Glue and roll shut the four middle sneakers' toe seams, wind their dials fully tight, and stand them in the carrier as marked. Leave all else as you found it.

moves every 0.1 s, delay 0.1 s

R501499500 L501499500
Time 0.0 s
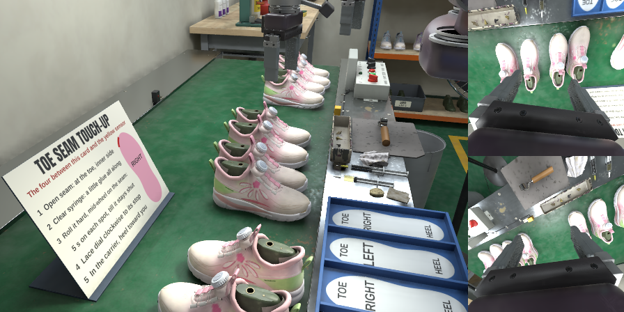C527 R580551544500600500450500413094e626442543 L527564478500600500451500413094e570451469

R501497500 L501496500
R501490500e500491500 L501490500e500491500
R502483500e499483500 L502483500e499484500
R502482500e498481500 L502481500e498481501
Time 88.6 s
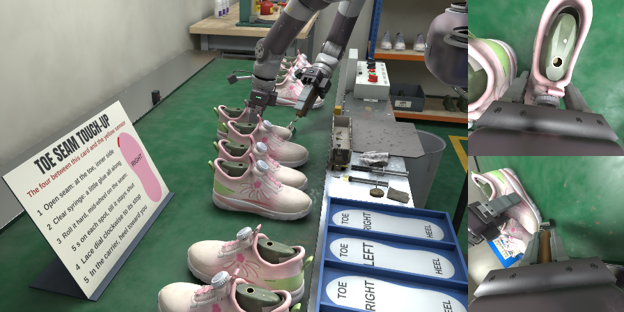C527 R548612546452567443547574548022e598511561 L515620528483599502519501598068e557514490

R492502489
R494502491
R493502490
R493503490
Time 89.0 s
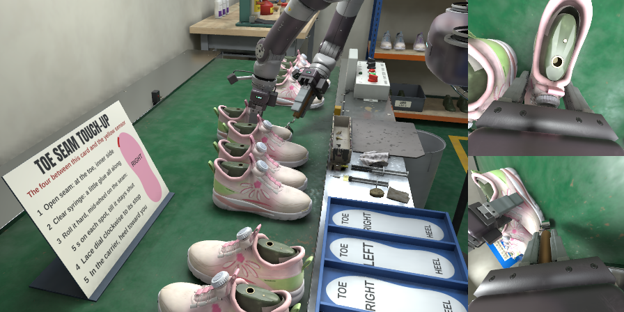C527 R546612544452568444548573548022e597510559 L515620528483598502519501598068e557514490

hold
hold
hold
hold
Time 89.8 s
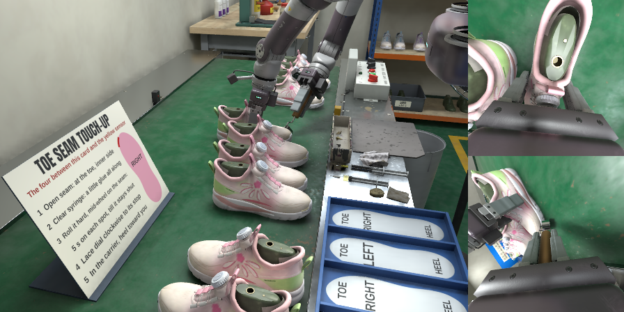C527 R546612545452569445549573549022e597510559 L515620528482598502520501598068e557514490

R495503489
R494503488
hold
R494504488
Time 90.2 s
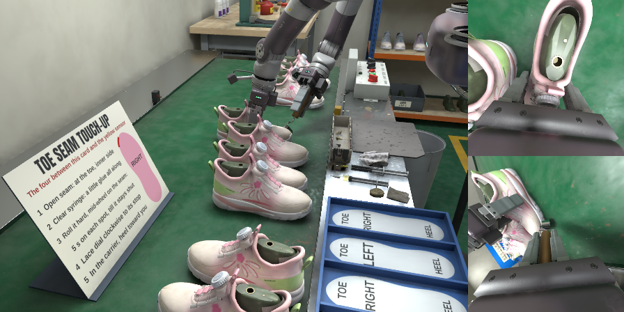C527 R546612544452569445549572549022e596509558 L514620528482598502520502598068e557514490

R494504488
hold
R494504487
hold
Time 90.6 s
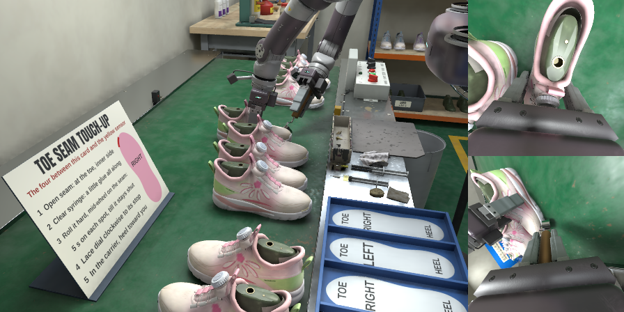C527 R546612544453569446549572549022e596509558 L514620528482598502520502598068e557514490

R494504487
hold
R494504487
hold
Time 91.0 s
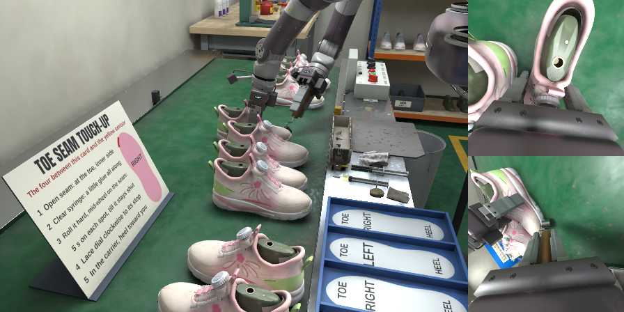C527 R545612544453569446549572549022e596509558 L514620528482598502520502598068e557514490

R494504486
hold
hold
hold
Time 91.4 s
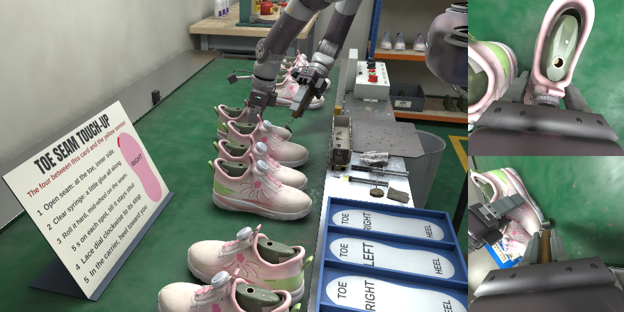C527 R545612544453570446549572549022e596509558 L514620528482598502520502598068e557514490

hold
hold
hold
hold
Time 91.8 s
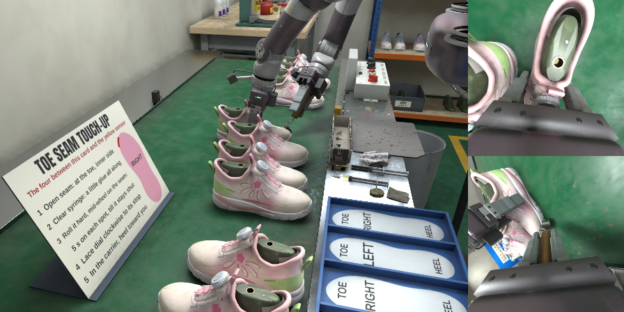C527 R545612544453570446549572549022e596509558 L514620528482598502521502598068e557514490

R493505486
hold
hold
R494505487
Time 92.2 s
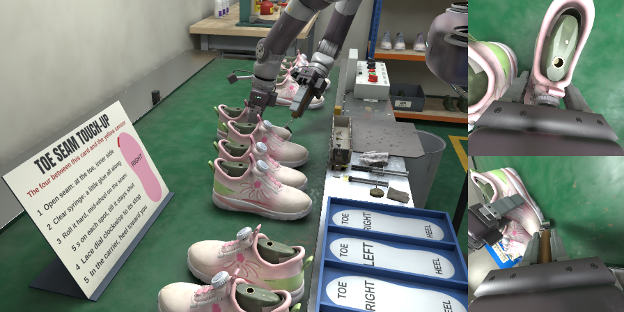C527 R545612544453570446549572549022e596509558 L514620528482598502521502598068e557514490

R494505486
hold
hold
hold
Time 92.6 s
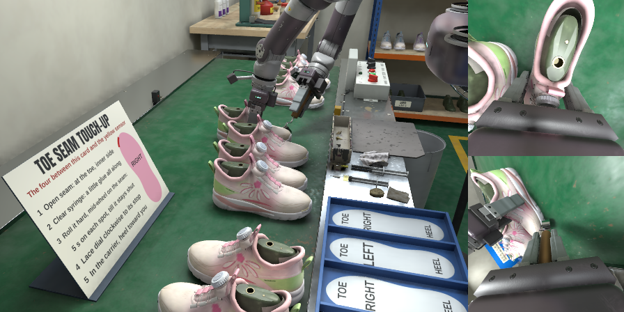C527 R545612544452570446549572549022e596509558 L514620528482598502521502598068e557514490

hold
hold
hold
hold
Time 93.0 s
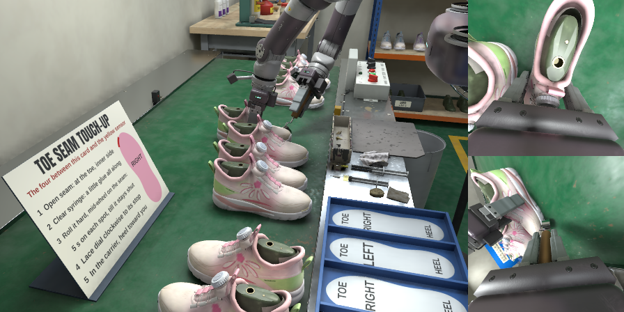C527 R545612544452570446549572549022e596509558 L514620528482598502521502598068e557514490

hold
hold
hold
hold
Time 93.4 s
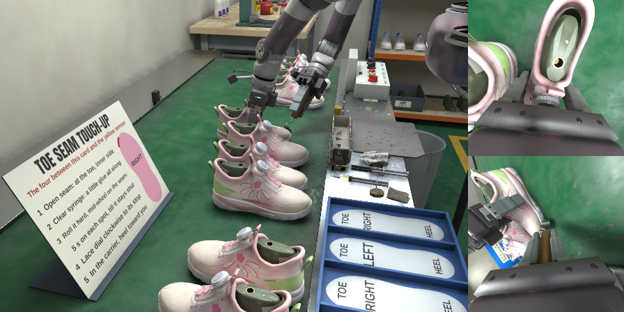C527 R545612544452569446549572549022e596509558 L514620528482598502521502598068e557514490

hold
hold
hold
hold
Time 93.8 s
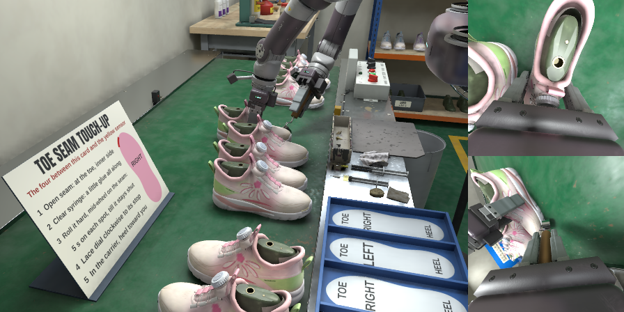C527 R545612544452569446549572549022e596509558 L514620528482598502521502598068e557514490

hold
hold
R493505486
hold
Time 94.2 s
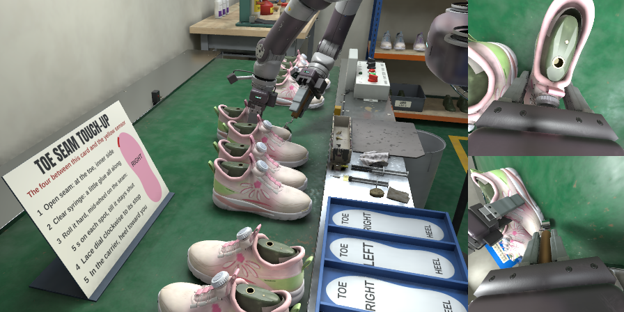C527 R545612544452569446549572549022e596509558 L514620528482598502521502598068e557514490

R494505486
hold
hold
hold
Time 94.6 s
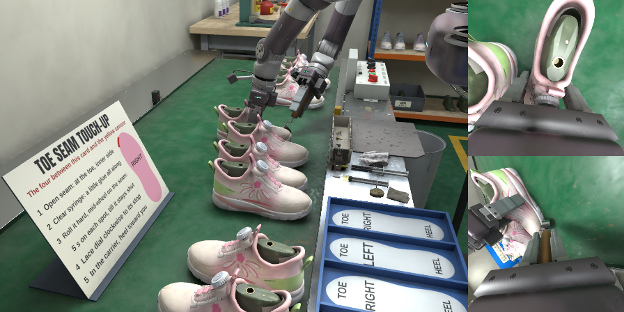C527 R545612544452569446549572549022e596509558 L514620528482598502521502598068e557514490

hold
hold
hold
hold
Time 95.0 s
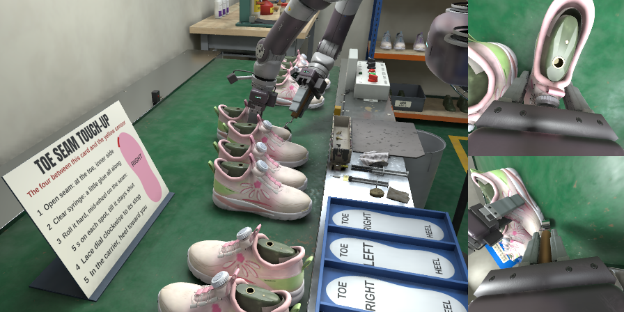C527 R545612544452569446549572549022e596509558 L514620528482598502521502598068e557514490

hold
hold
hold
hold
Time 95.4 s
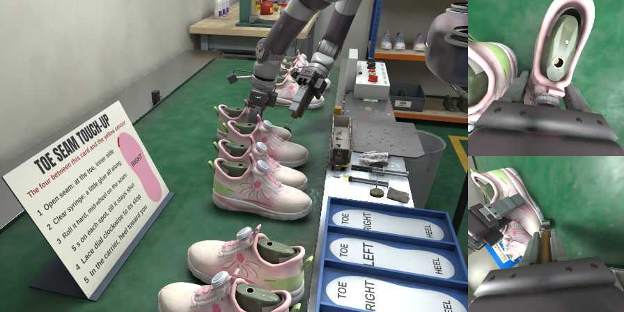C527 R545612544452569446549572549022e596509558 L514620528482598502521502598068e557514490

hold
R494505486
hold
hold
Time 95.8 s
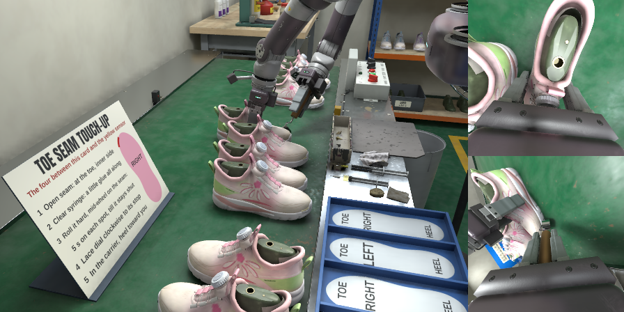C527 R545612544452569446549572549022e596509558 L514620528482598502521502598068e557514490

hold
hold
R498504490
R503503495
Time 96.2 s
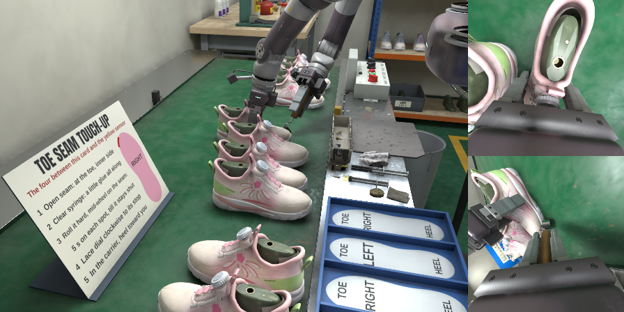C527 R545612544452569446549572549022e596509558 L514620528482598502521502598068e557514490

R511501499496500501500
R517498502498502500500
R521494498499507501500
R523492490499510501500
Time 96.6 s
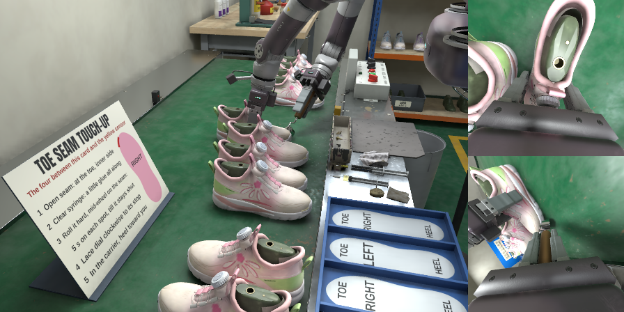C527 R550612544450567445549574546022e600508560 L514620528483598502519501598068e557514490

R523492484499512501500
R521493483499511501500
R518494485499509501500
R513496489499507501500
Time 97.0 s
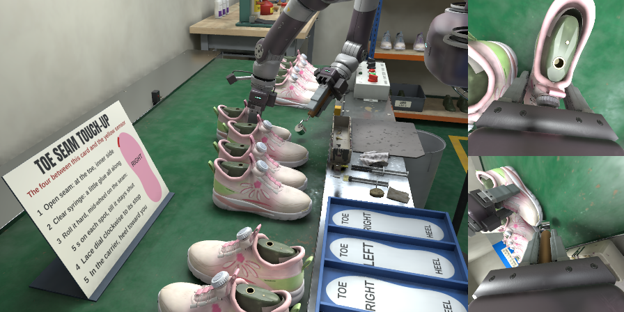C527 R559609538441566454555575536022e606503555 L514620528482598502519502598068e557514490

R507498495
hold
hold
hold
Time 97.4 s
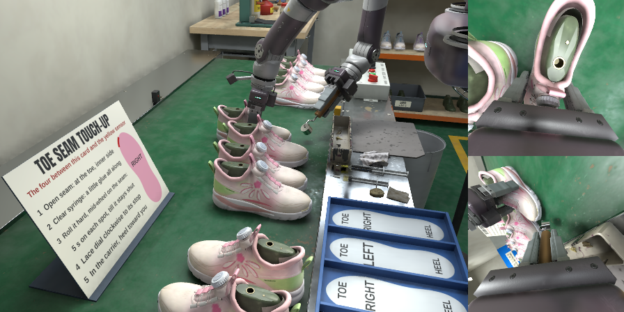C527 R562608536438565456556576533022e607502555 L514620528482598502519502598068e557514490

hold
hold
R502499499
hold
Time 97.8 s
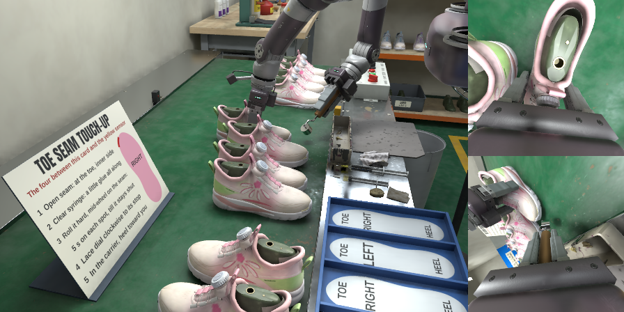C527 R562608536438565456556576533022e607502555 L514620528482598502519502598068e557514490

hold
R501499500
hold
hold
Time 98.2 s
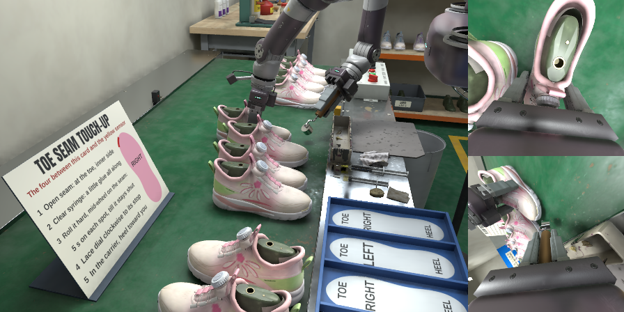C527 R562608536438565456556576533022e607502555 L514620528482598502519502598068e557514490

hold
hold
hold
R497502503500499500500
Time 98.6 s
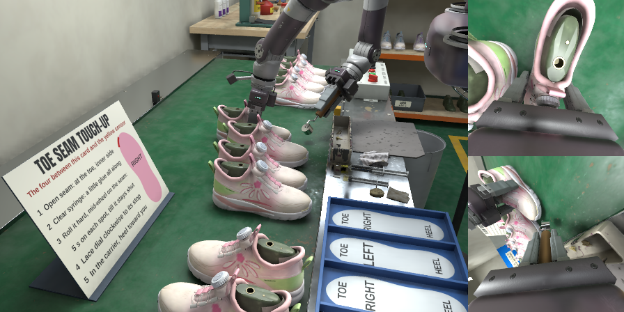C527 R562608536438565456556576533022e607502555 L514620528482598502519502598068e557514490

R492504506500497500500
R487506510500494499500
R484507513500493499500
R483508513501492499500
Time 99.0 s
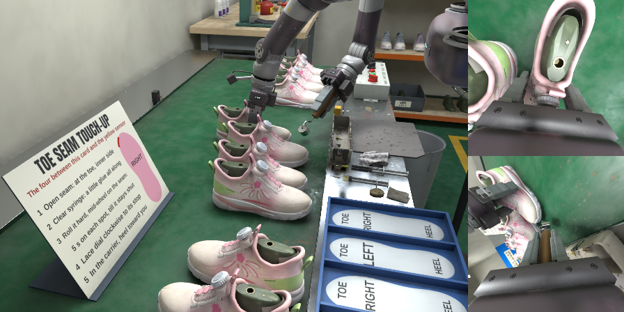C527 R558610539442566452555575537022e604506557 L514620528482598502519502598068e557514490

R483507511501493499500
R485505504501496500500
R488502497500498500500
R490502492
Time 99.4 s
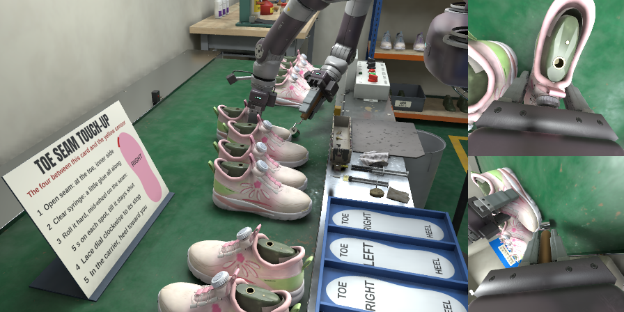C527 R551612542447566447552575542022e600509558 L514620528482598502518501598068e557514490

R490503491
R492503491
R491503489
R492504489
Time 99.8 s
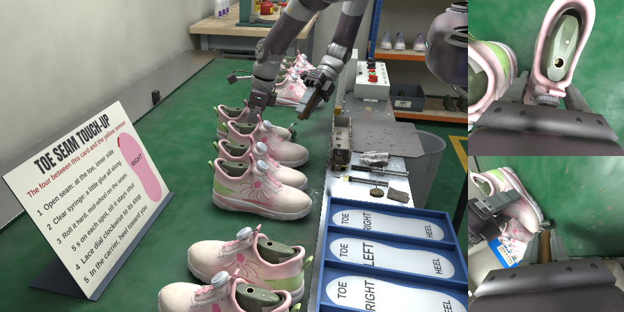C527 R549612541448568449553573543022e598508557 L514620528481598502520502598068e557514490

hold
hold
hold
hold
